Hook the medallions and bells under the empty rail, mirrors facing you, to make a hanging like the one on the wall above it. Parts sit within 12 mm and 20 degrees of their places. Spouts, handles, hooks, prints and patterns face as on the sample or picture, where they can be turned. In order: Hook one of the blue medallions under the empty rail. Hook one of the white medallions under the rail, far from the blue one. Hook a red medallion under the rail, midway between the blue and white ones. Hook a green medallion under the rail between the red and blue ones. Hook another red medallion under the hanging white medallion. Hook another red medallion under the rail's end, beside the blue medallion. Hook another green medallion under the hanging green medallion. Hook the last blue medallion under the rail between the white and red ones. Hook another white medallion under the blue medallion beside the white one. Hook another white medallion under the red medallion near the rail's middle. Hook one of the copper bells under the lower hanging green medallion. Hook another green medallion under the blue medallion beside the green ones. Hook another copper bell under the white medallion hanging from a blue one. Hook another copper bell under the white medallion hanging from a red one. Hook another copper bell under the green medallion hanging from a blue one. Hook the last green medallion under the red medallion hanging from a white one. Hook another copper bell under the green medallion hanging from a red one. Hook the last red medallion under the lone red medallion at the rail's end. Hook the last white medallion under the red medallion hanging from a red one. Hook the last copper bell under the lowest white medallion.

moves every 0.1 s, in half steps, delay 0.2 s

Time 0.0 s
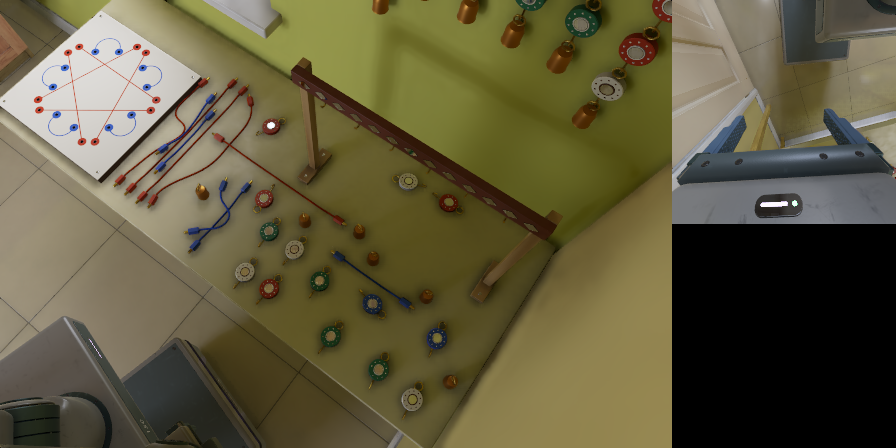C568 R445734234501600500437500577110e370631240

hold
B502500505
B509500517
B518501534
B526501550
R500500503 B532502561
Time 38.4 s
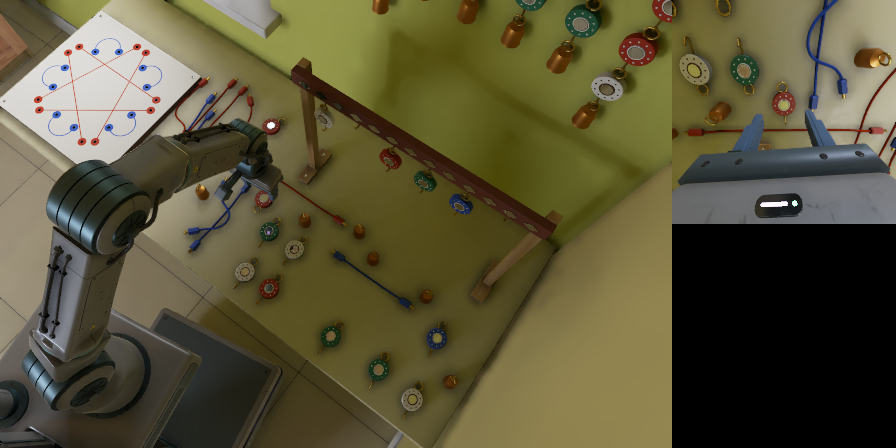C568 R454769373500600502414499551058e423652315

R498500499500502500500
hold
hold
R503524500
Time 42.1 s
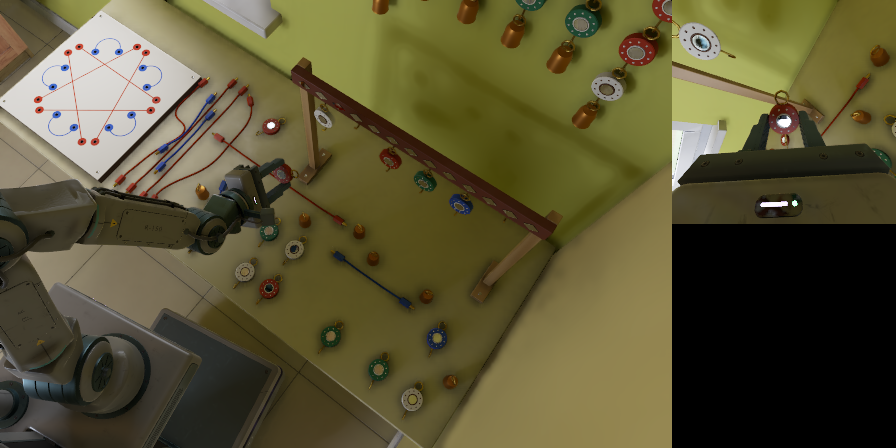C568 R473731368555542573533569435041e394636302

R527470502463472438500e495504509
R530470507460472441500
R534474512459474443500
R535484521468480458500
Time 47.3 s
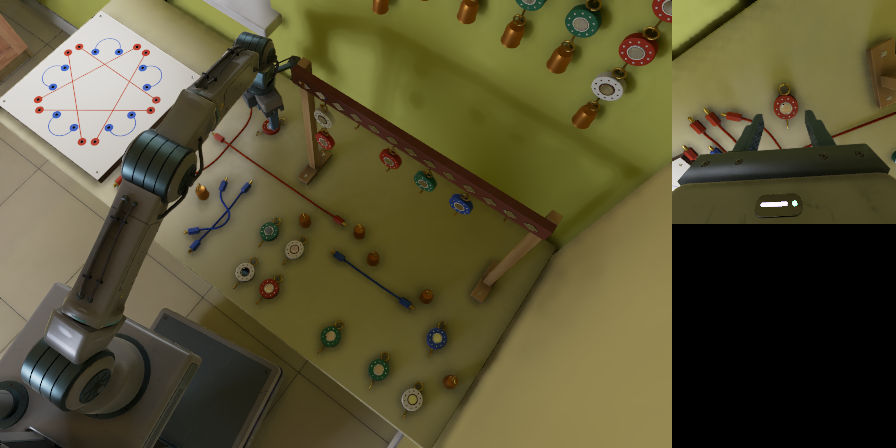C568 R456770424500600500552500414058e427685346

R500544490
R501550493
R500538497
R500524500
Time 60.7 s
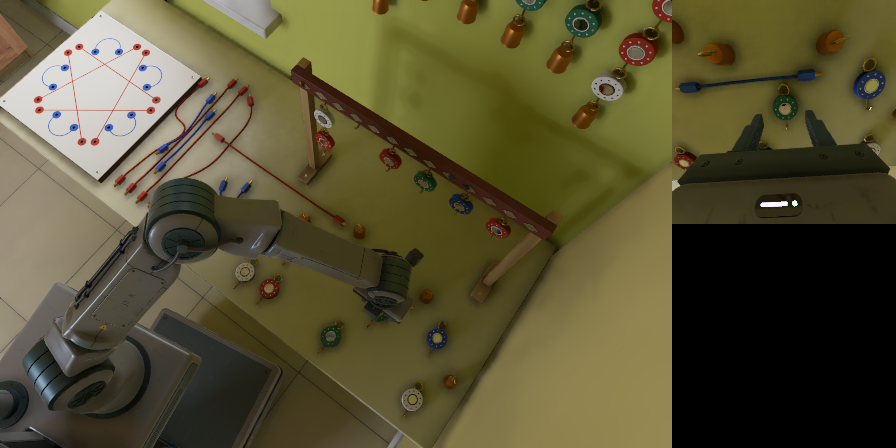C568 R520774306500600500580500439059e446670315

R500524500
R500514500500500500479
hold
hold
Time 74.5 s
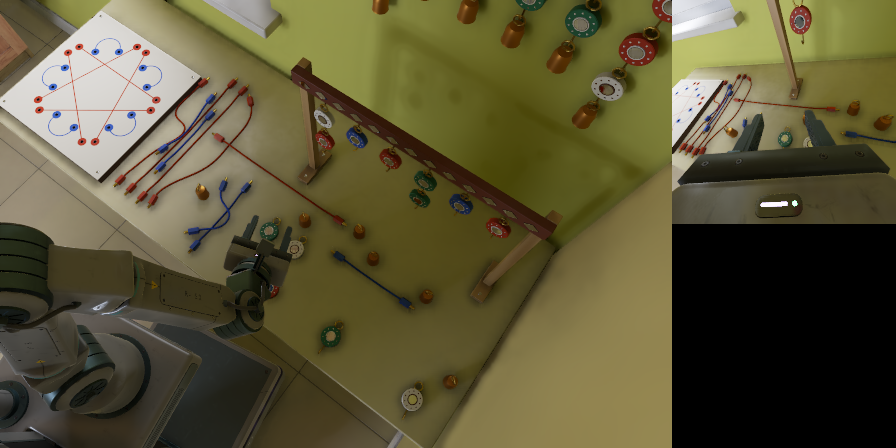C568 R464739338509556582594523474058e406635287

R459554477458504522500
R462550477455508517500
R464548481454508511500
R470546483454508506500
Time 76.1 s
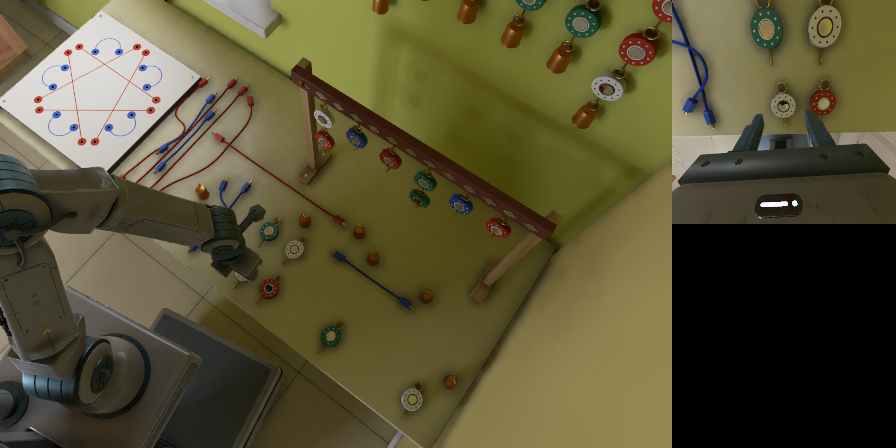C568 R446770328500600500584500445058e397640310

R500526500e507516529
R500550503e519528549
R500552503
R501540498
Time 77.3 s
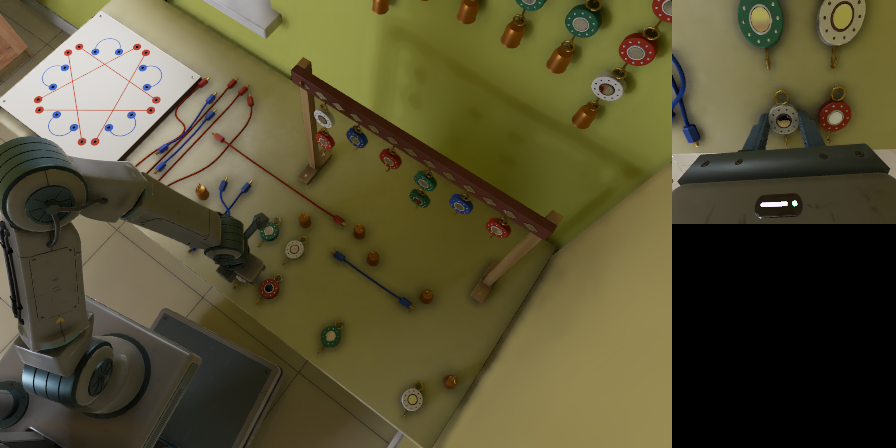C568 R446782328500600500584500445041e403647320

R509448505510500498500
R521428509518500497500
R536418517529500496500
R546416523538500492500
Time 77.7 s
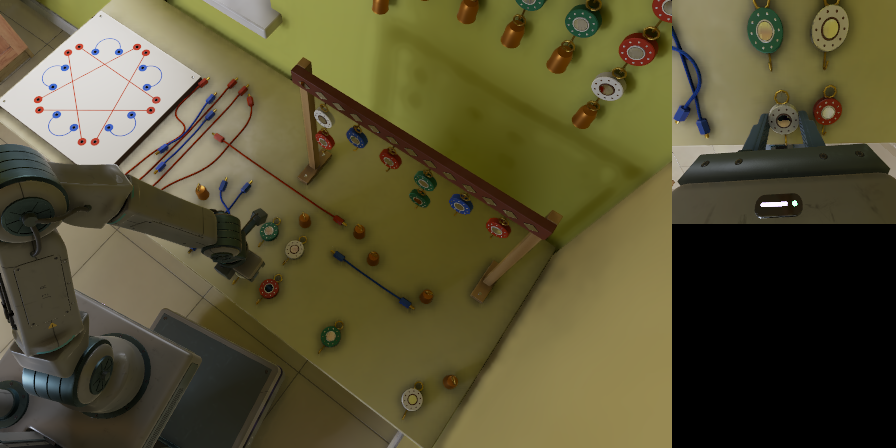C568 R448771329501600507584503445041e399641310

R554420526542498490500
R559424529543498489500
R561426533541498485500
R564428535539498481500
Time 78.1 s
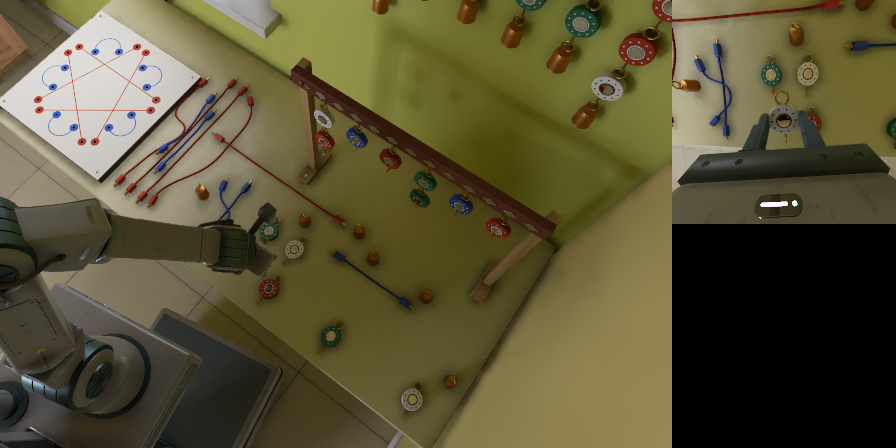C568 R457756334506595532584512448041e399635295

R567430535539500478500
R570432537537502474500
R570436537534504471500
R569440539533508470500
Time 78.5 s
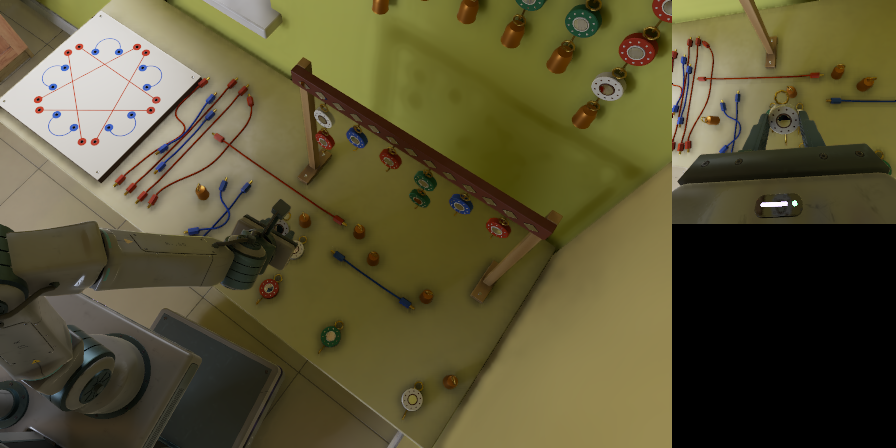C568 R473739342521577560587514452041e400634286

R571446540531512469500
R568450543530514467500
R570458547528516469500
R568466549527516470500
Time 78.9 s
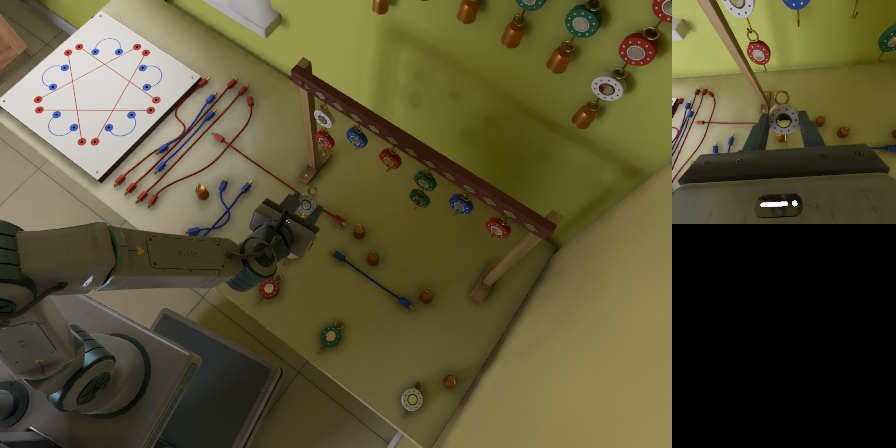C568 R487727351540555573585506448041e402635289

R557480544519514477500
R540492536513510485500
R520500519
R508500506503502497500
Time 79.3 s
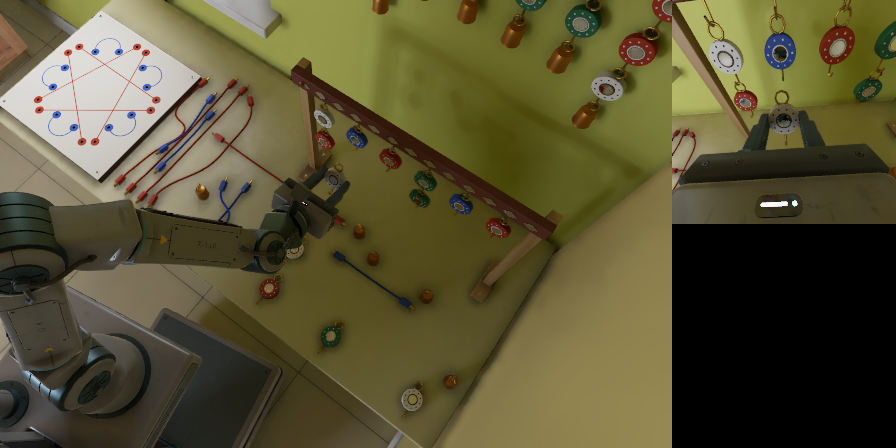C568 R499722360555536575581500441041e408638299

R500498500
hold
R500500503499500502500
R508498512496500505500
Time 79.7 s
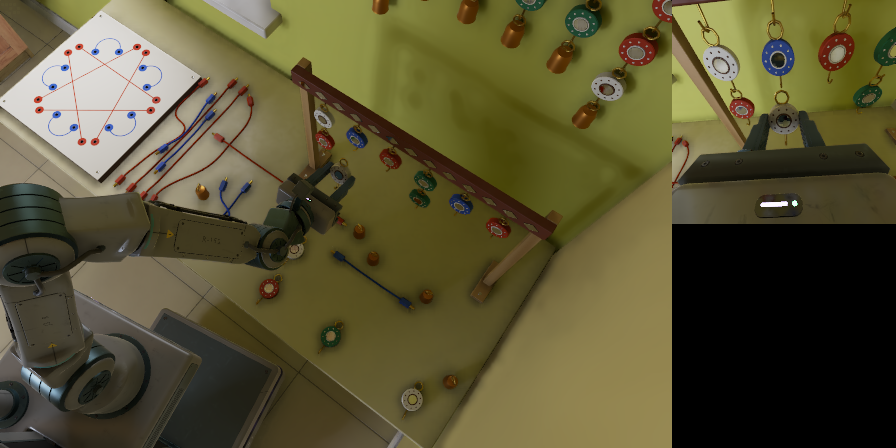C568 R500722361556534575580500440041e408639300

R515496523491498508500
R518498525
R516502521
R515508520508500494500
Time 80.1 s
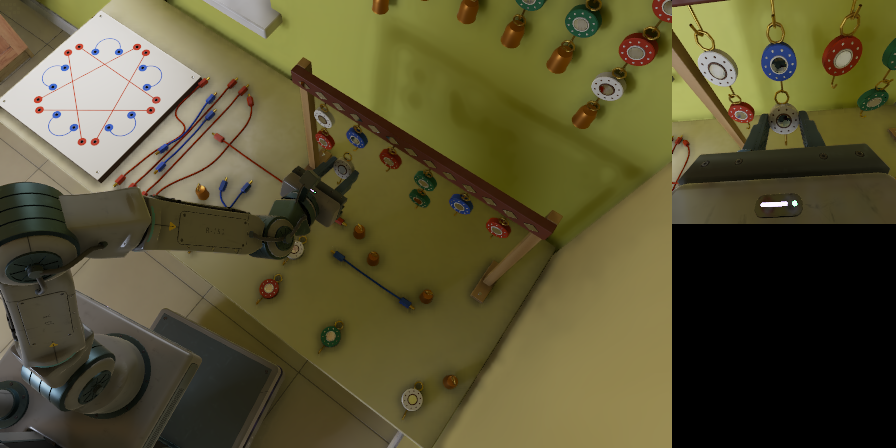C568 R503721365554540574581500441041e409639301

R515510520520500485500
R514514517527502480500
R513514513528502479500
R510512510526500478500
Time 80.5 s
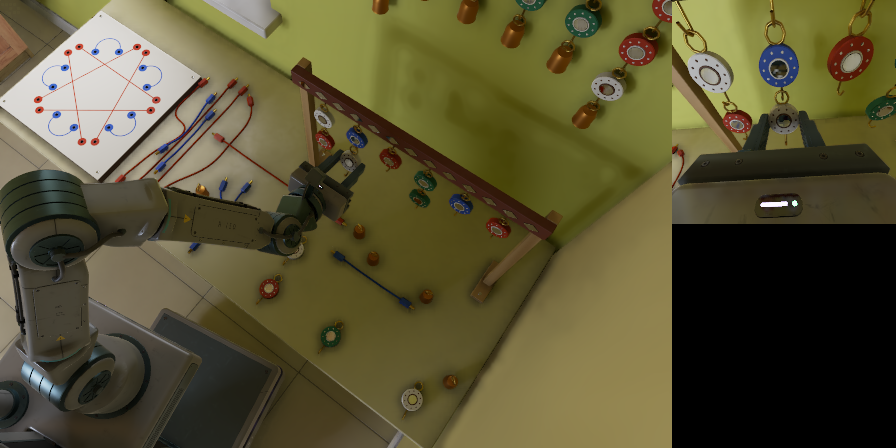C568 R506724369557526578580500440041e414644309

R506510508524500481517
R505506504516500487500
hold
hold
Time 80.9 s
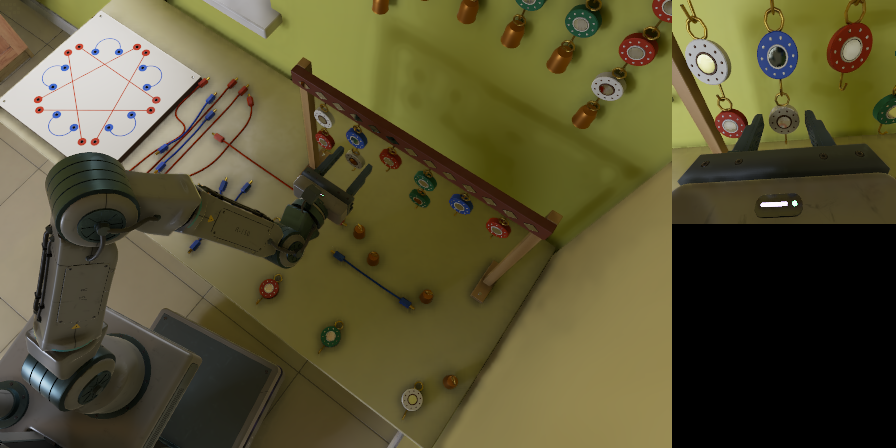C568 R508726371560506580580500440058e421652317

R497500497
R486500483
R471500463
R455506447
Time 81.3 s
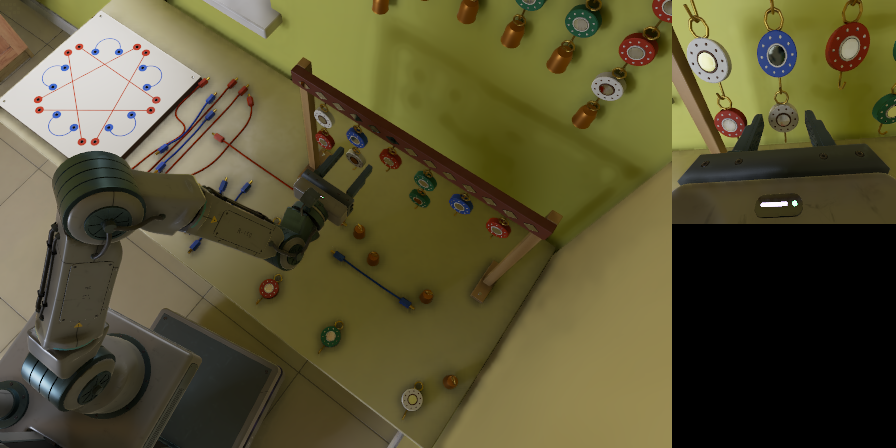C568 R506726370560505580580499440058e421651316

R446518440499498502500
R442532444495492506500
R444540451488486511500
R457540464483478517500
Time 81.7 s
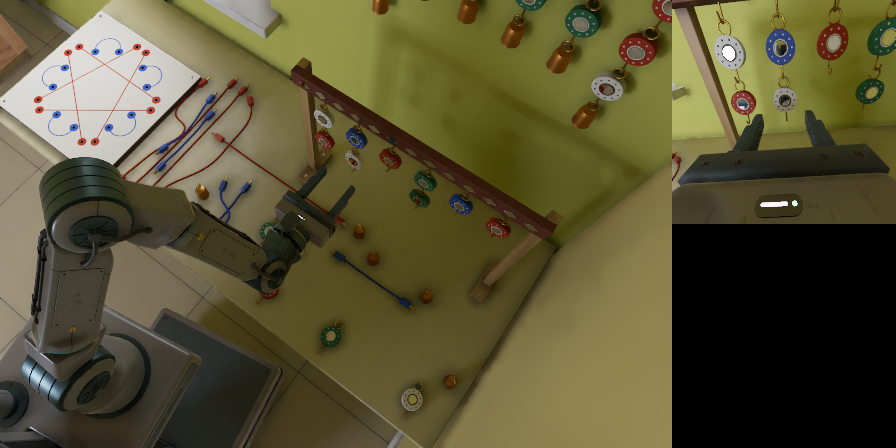C568 R496729358558507581582500442058e420648312

R466534475478472523500
R473532483477470528500
R473532483476470529500
R476532485474474531500
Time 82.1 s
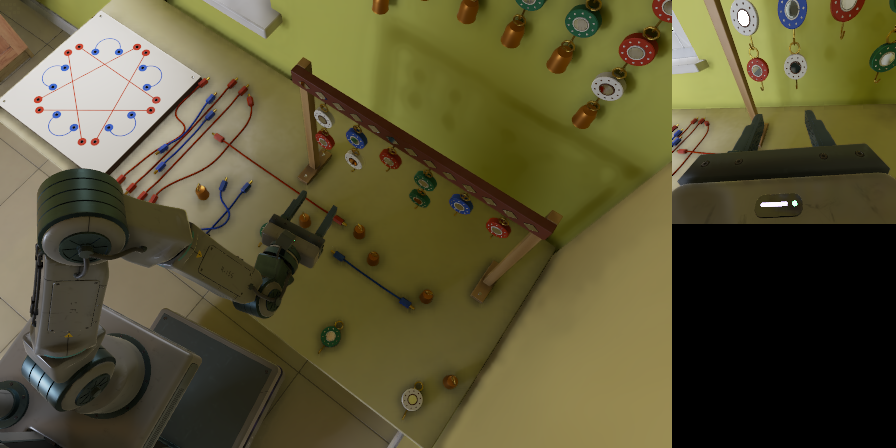C568 R488737352539527588590506458058e420646307

R477532484472476534500
R476534485471480535500e499502504
R476538485468486536500
R475540487463492535500
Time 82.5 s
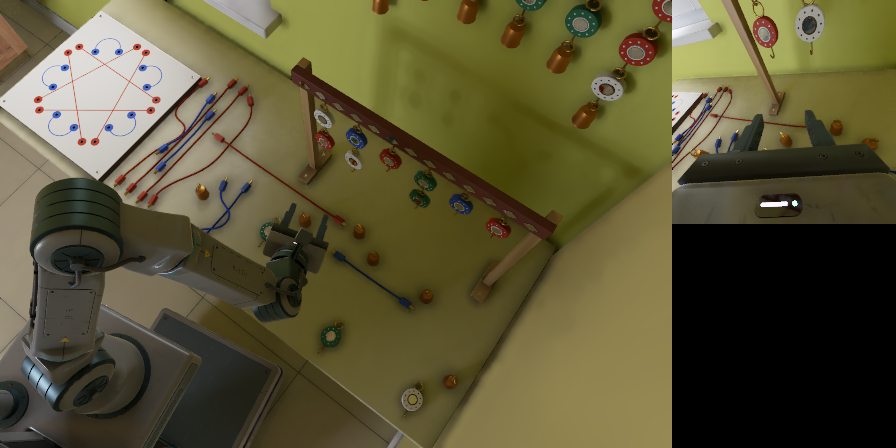C568 R483744348514551585593522471058e420645305

R477540484460498532500
R479540485457504527500
R482540487455508520500
R483538489453510513500
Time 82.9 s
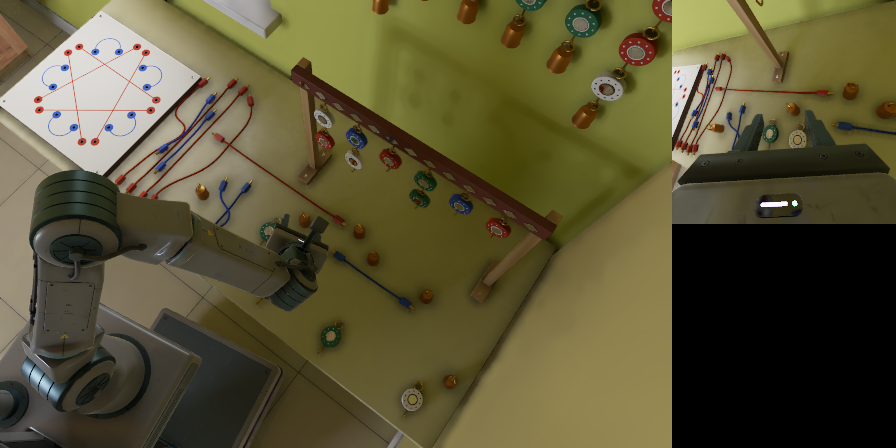C568 R478753345498575566587534465058e418646309

R488538490452510507500
R489536491452508504500e466518557
R489536491453508500500e464526569
R491538492453506497500
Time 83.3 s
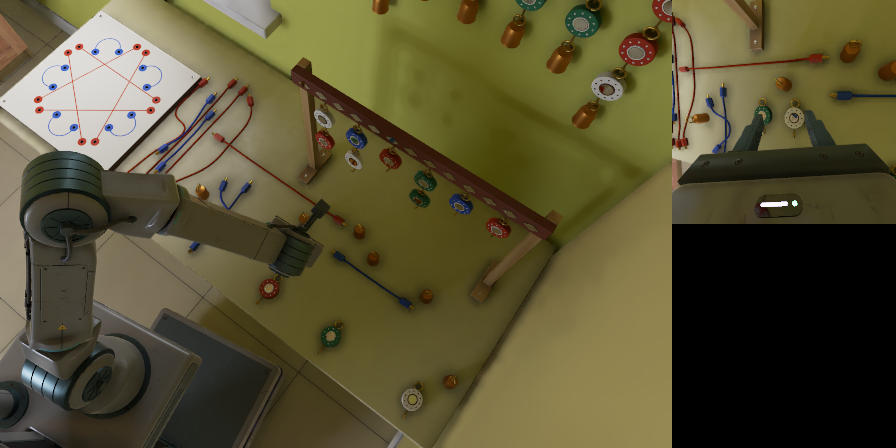C568 R475760343496591541583526450058e414647315

R492536494456506497500
R498532496463504498500
R498526496473502498500
R500516497486500498500
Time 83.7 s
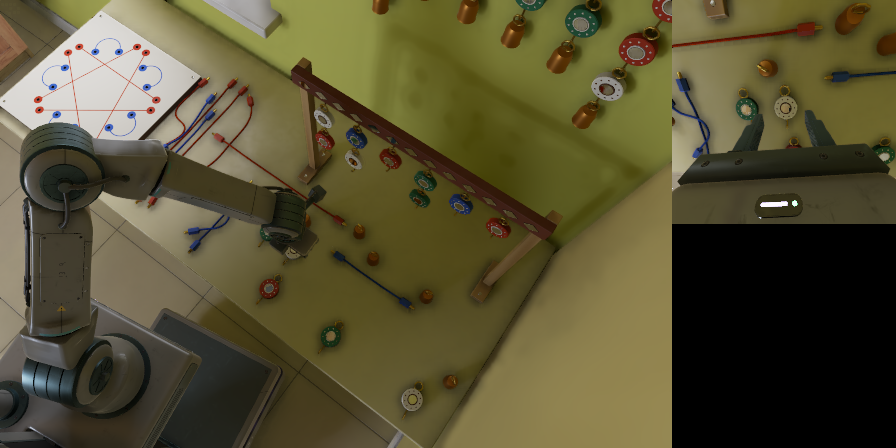C568 R474768341499600509580506441058e406654330

hold
hold
hold
R497524500
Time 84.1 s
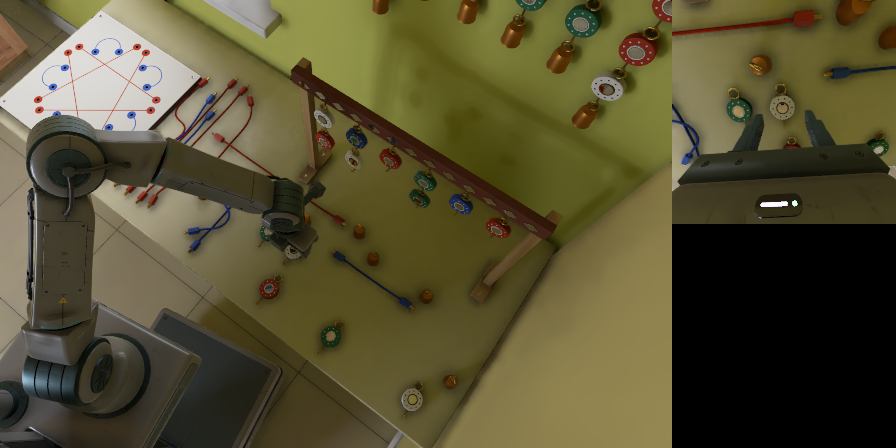C568 R474771341500600500580500440058e403659337

R496546499
R497550500
R500538500
R498526499
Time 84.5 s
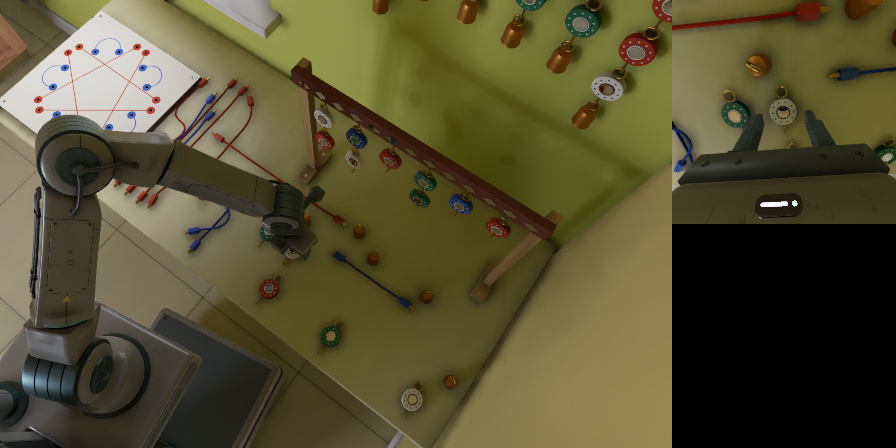C568 R473778341500600500580500440058e406663339

R500514500500500500480
R500506500
hold
hold
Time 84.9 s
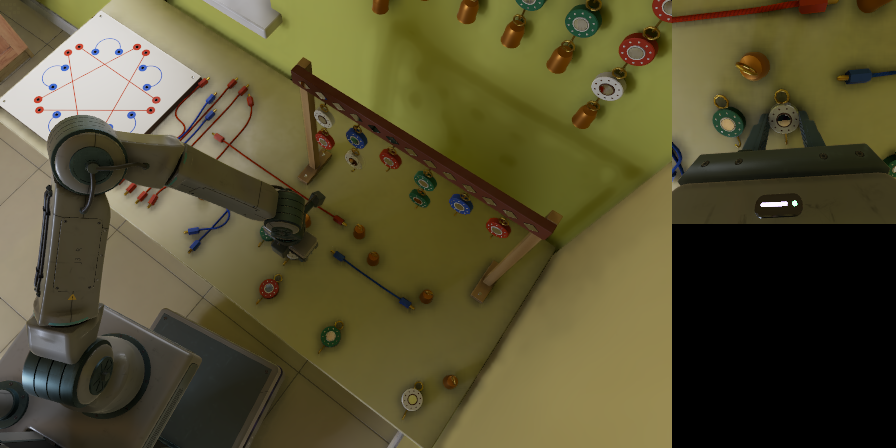C568 R473782341500600500580500440041e408665340

R500500500500500500496
R500488500
R500470500501500498500
R508442499508500494500
R520418498516500487500
R531406497527500480500
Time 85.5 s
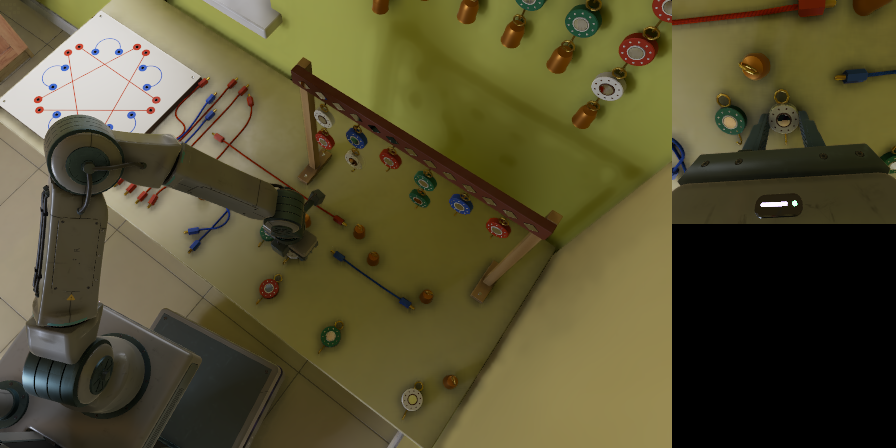C568 R473777341501600501580500441041e405660337

R541404498533500476500
R549408497536500473500
R551414498537500471500
R551420501540500471500
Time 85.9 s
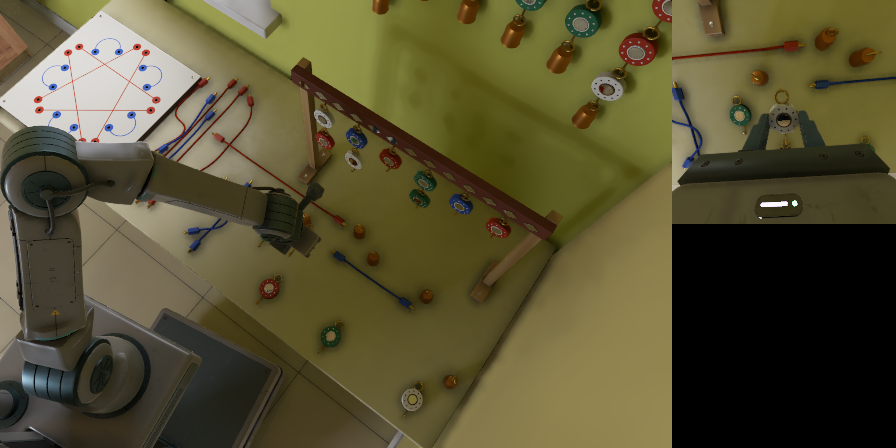C568 R481757341516596521580500440041e403645318

R553424502540500471500
R556428505539500472500
R556432508537500471500e509492464
R558436512537500471500
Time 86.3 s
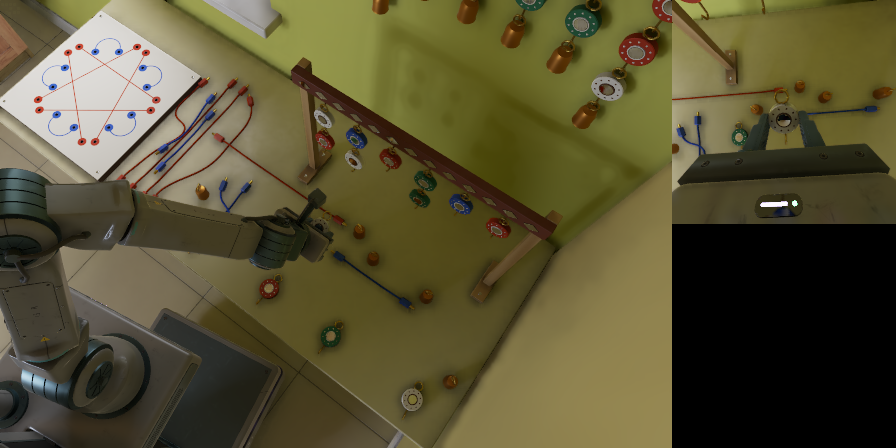C568 R492740341535581547580500440041e404638300

R560440516537500471500
R566446521540500471500
R565454528537500471500
R557472532529502477500
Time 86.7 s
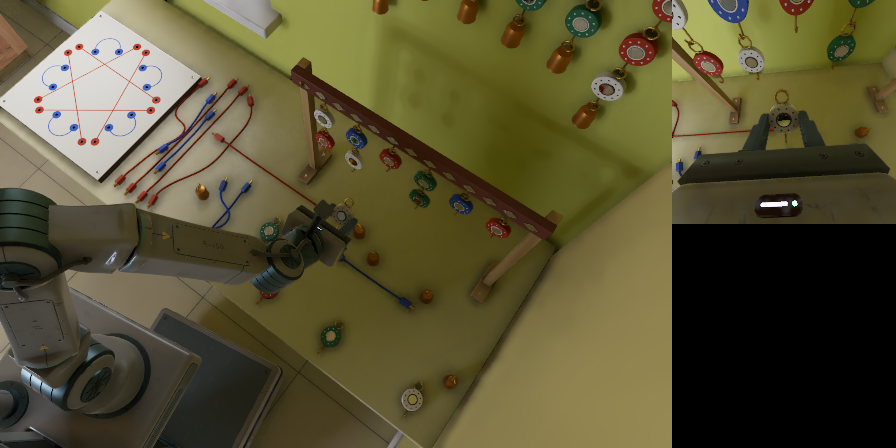C568 R504727343549556566580500440041e409639299

R541488532520502485500
R522498521509500492500
R506500508
R500498500501500498500
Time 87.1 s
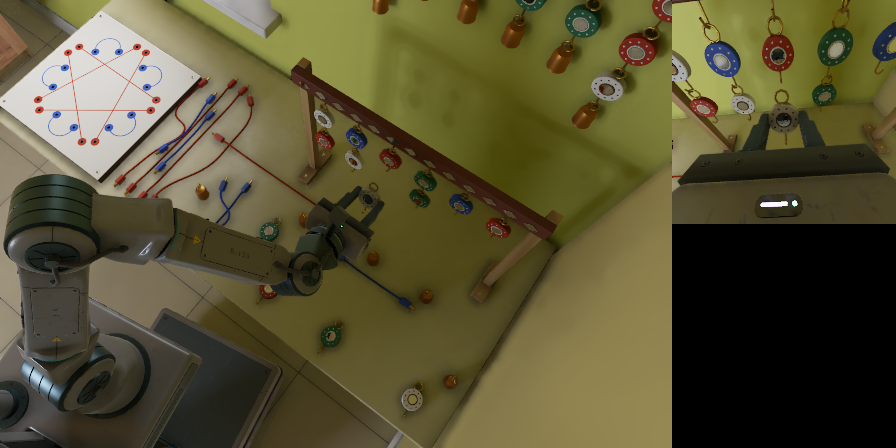C568 R515722350556535575580500440041e416644306

hold
hold
R507500511496500505500
R515498523491500508500
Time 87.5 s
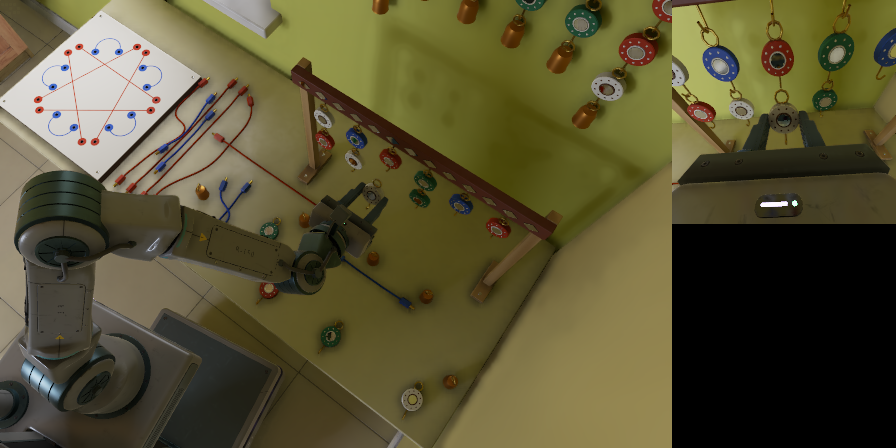C568 R515722350556534575580500440041e416644306

R520500527
R516502524
R515506520508500494500
R513510519520500485500
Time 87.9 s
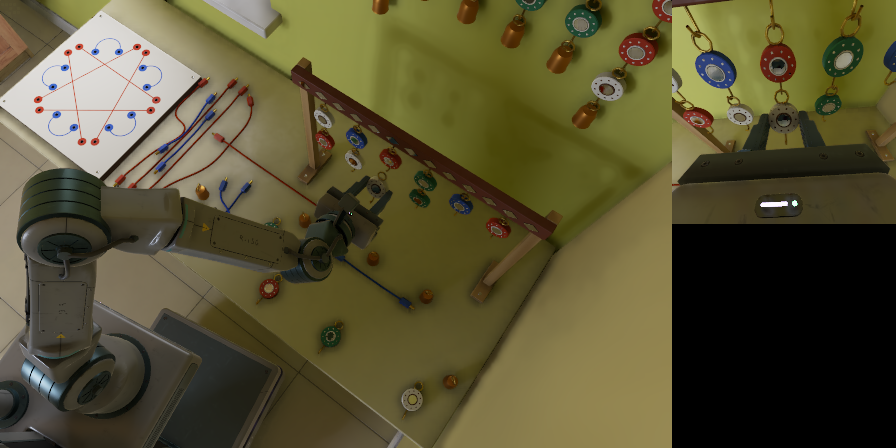C568 R518722355555539574580500440041e417645308

R513516516527500480500
R511516515528502479500
R510512510528502479500
R508510509524500481517
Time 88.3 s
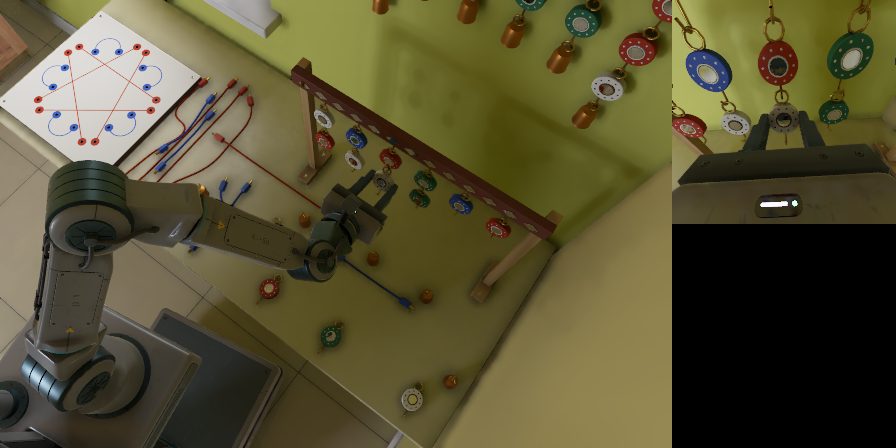C568 R521724359558523578580500440041e424652315

R505506504515500489500
R502502501507500495500
hold
R497500497
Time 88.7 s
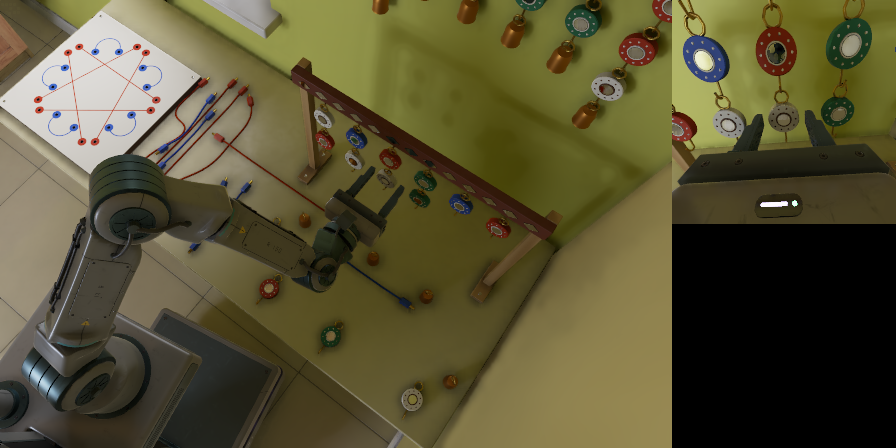C568 R523726360560505580580500440058e429658319

R486498483
R471500463499500502487
R457510446496502505500
R446524440491504508500
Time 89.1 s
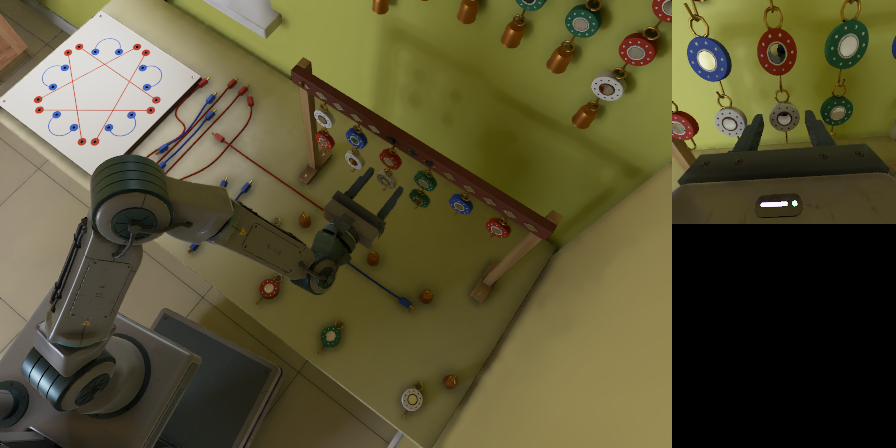C568 R520726358560504580580500440058e428656317

R438552443484508513500
R438576449478510521500
R447598464474512525500
R458608476473514527500
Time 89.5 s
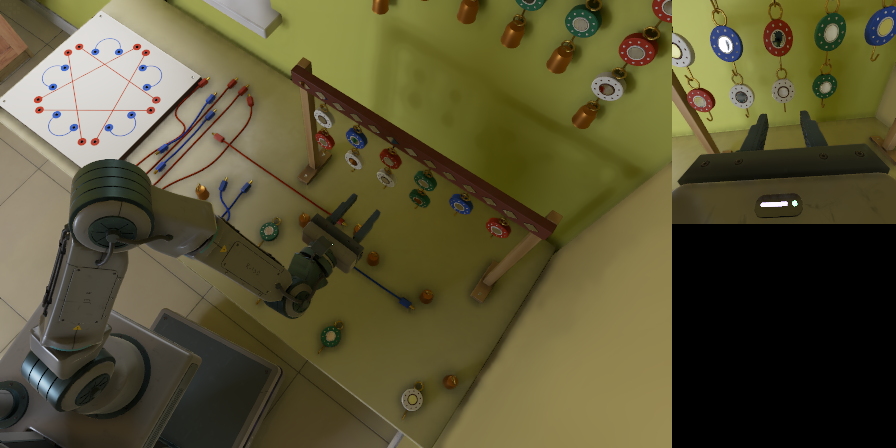C568 R509734345563516576577501436045e424652315

R475616495471514525500
R492614509474514522500
R510588519482510516500
R517558520490506510500
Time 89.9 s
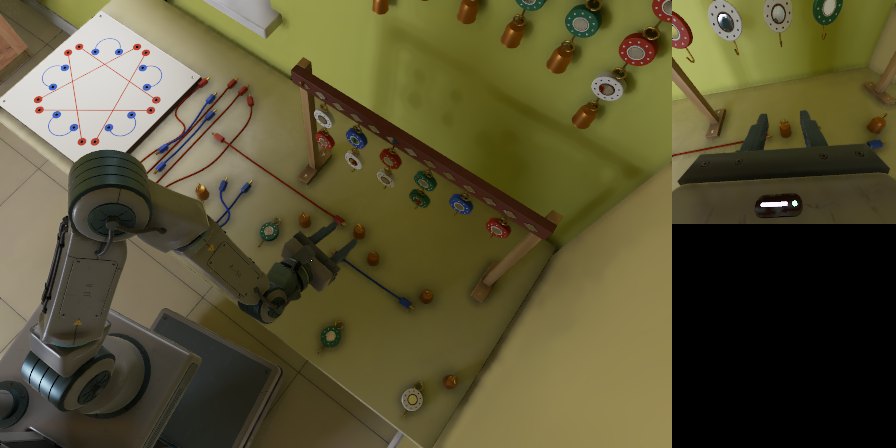C568 R502757341565542564570501429045e424658324

R514528511
hold
hold
hold
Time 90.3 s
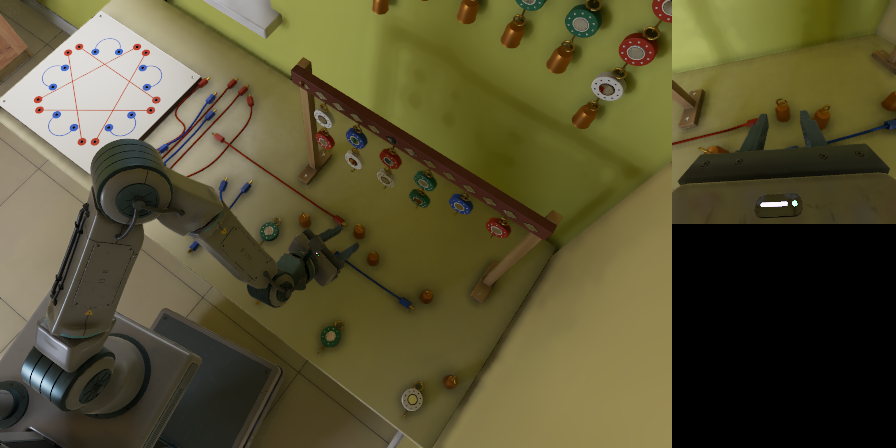C568 R504768345564550558567500426045e426663328

R508508512500506500500
R516518524500510500500
R524528530
R529530524
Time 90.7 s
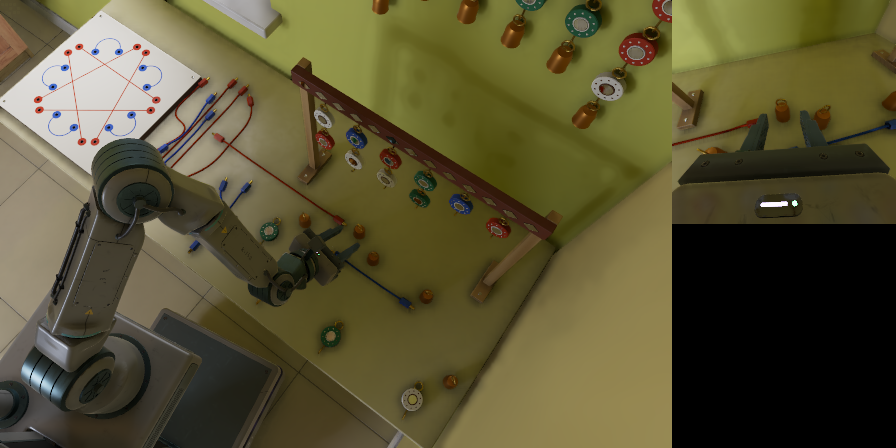C568 R505770346566550557565500424045e426665331

R527528520500502500500
R522522518
R514516511
R509510505500500500478
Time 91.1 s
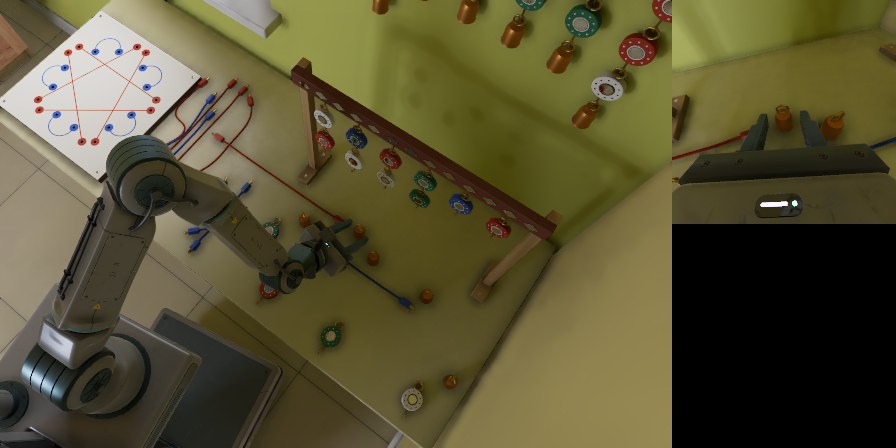C568 R510775351567550555564500423045e428670334

R505504504
R502502501
hold
R500500500
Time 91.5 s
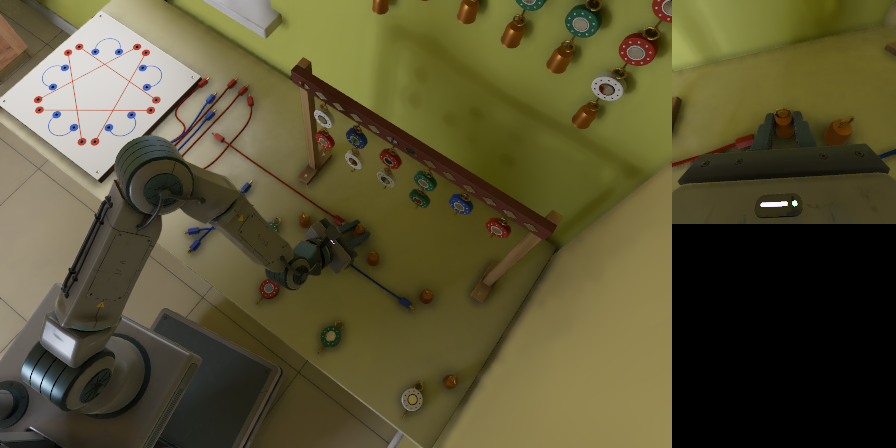C568 R512777353567550555563500423026e430673336

R500488500500500500495
R501470498500498500500
R502444491502494501500
R507422482506486502500
R514408470509476505500
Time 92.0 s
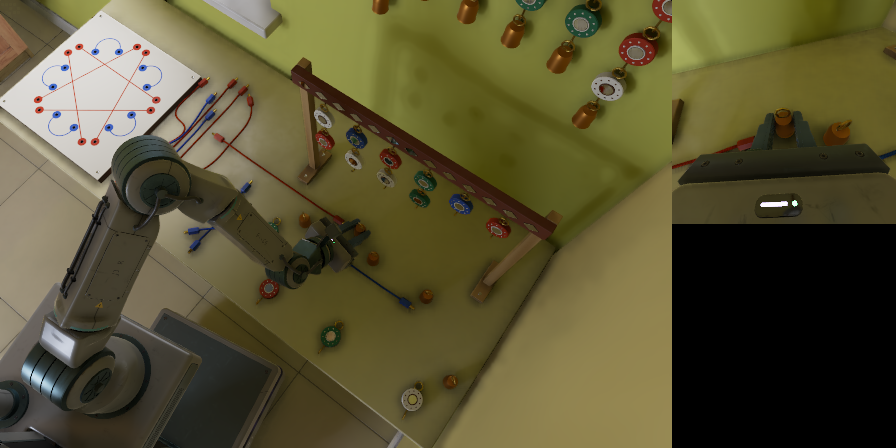C568 R513773353566550556564500423026e428668332

R523404457509470508500
R532408449502470510500
R540418445491476511500
R551434457476486514500
